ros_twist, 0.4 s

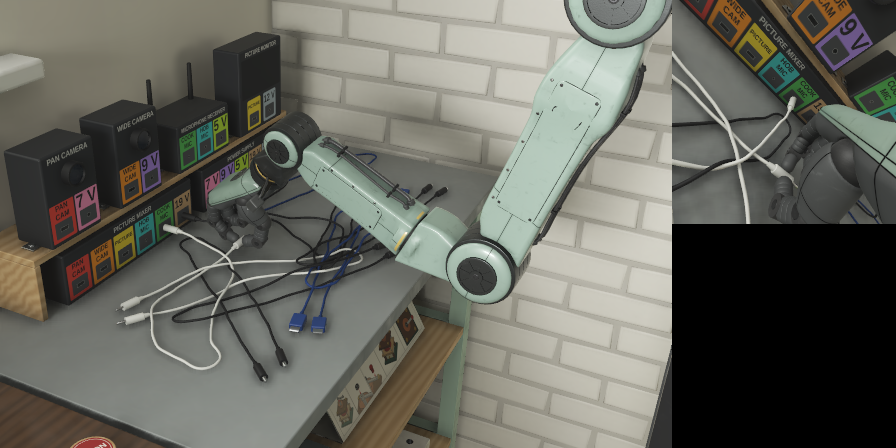R 641 -54 17, -2 -21 -98, 100 -8 0, 0, tips 22 42 129, 24 68 131, 8 53 79, -14 50 71. Base. Camera -47 1004 707, 39 -80 -46, -90 -45 2

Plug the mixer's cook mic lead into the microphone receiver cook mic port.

twist: {linear: {x: 0.009, y: -0.015, z: 0.011}, angular: {x: 0.01, y: 0.01, z: 0.90}}
gripper: {position: 0.000}
thumb: {thumb_x: 0.002, thumb_y: 0.003, thumb_z: -0.001}
index: {index_x: 0.002, index_y: -0.003, index_z: -0.003}
middle: {middle_x: 0.000, middle_y: 0.000, middle_z: 0.000}
ring: {ring_x: 0.000, ring_y: 0.000, ring_z: 0.003}
cmd_vel: {linear: {x: 0.000, y: 0.000}, angular: {z: 0.000}}
